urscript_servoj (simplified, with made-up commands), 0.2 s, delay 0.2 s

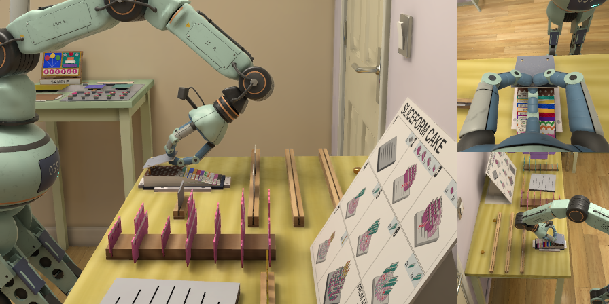R joints 17 56 64 -16 100 -71, 397 -207 67, -78 -8 -63, 30 82 -48, 3, tips 0 -10 133, 9 4 133, -7 5 144. Torso joints 258. Base. Camera 602 -1570 463, -5 96 -27, 100 5 -2
servoj([0.2923, 0.9802, 1.1113, -0.2767, 1.7439, -1.2424])
rq_move(250)
set_thumb([0.000, -0.010, 0.133])
set_index([0.009, 0.004, 0.133])
set_middle([-0.007, 0.005, 0.144])
set_torso([0.258])
set_base([0.000, 0.000, 0.0000])

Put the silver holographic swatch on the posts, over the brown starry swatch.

servoj([0.2918, 0.9941, 1.1039, -0.2760, 1.7373, -1.2399])
rq_move(254)
set_thumb([0.000, -0.009, 0.133])
set_index([0.008, 0.004, 0.133])
set_middle([-0.002, 0.002, 0.141])
set_base([0.000, 0.000, -0.0003])
